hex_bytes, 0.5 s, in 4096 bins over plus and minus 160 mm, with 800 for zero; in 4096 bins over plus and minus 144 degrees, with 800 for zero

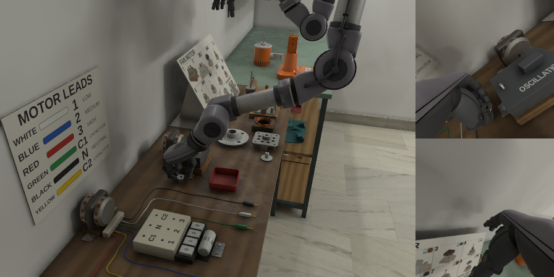R 63 228 1421, -13 99 3, -51 -9 85, 96, tips 15 -12 123, 26 105 124, 5 106 125, -16 106 122, -40 102 103. L -78 597 831, 1 100 0, 96 -1 -28, 16, tips 15 -30 124, 22 -62 125, 5 -61 125, -12 -43 56, -28 -40 50. Base. Camera 619, 0 49 87, 100 0 0

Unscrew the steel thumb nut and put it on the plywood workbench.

8008008008008008000008008008008008008008008008008008008008008008008007FE84F800800800FC6800800800800800800800800800800800800800800800800800800
